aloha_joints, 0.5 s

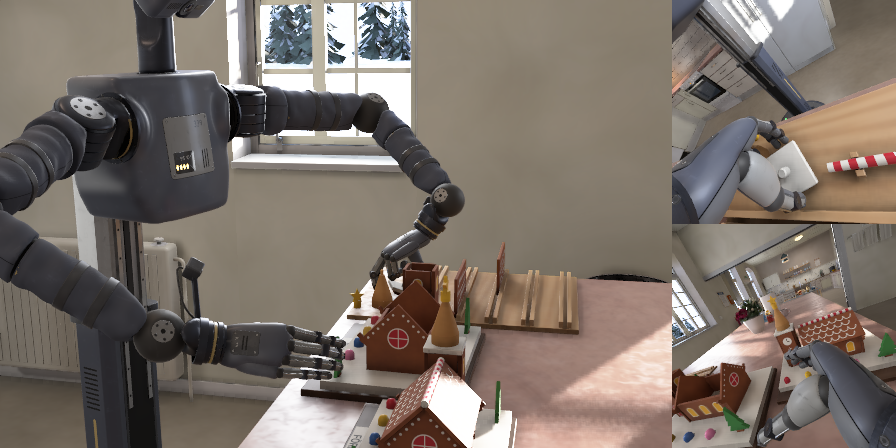R joints 55 70 -92 96 -143 -22 -86, 533 -234 1024, 13 89 -44, 98 -4 20, 96, tips 15 -12 123, 21 106 124, 4 106 125, -13 107 122, -28 104 102. L joints 85 65 -119 89 120 -78 -132, 371 378 933, 0 0 -100, 81 59 0, 71, tips 14 -1 124, 23 -86 125, 7 -87 125, -10 -41 60, -22 -41 54. Torso joints 824. Base. Camera 1211 -1239 1480, -51 83 -22, 85 52 -2
[1.476, 1.143, -2.072, 1.556, 2.100, -1.367, -2.303, 0.74, 0.014, -0.001, 0.124, 0.023, -0.086, 0.125, 0.007, -0.087, 0.125, -0.010, -0.041, 0.060, -0.022, -0.041, 0.054, 0.967, 1.222, -1.606, 1.679, -2.491, -0.391, -1.502, 1.00, 0.015, -0.012, 0.123, 0.021, 0.106, 0.124, 0.004, 0.106, 0.125, -0.013, 0.107, 0.122, -0.028, 0.104, 0.102, 0.824, 0.000, 0.000, 0.000]

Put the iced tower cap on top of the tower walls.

[1.492, 1.152, -2.061, 1.560, 2.101, -1.392, -2.297, 0.77, 0.015, -0.002, 0.125, 0.023, -0.090, 0.125, 0.007, -0.091, 0.125, -0.010, -0.040, 0.066, -0.022, -0.041, 0.057, 0.967, 1.222, -1.606, 1.679, -2.491, -0.392, -1.502, 1.00, 0.015, -0.012, 0.123, 0.021, 0.106, 0.124, 0.004, 0.106, 0.125, -0.013, 0.107, 0.122, -0.028, 0.104, 0.102, 0.824, 0.000, 0.000, 0.000]
